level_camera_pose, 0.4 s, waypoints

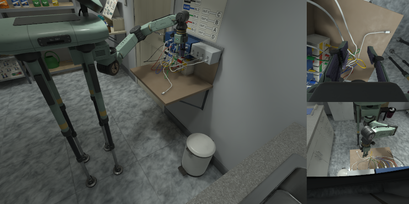R 199 444 1086, 4 100 -3, -68 1 -73, 48. Base. Camera 1495, 2 63 78, 100 -2 0
R550611522504600497432501427048 B500500500

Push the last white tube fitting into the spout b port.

R546622511502600494406500467048
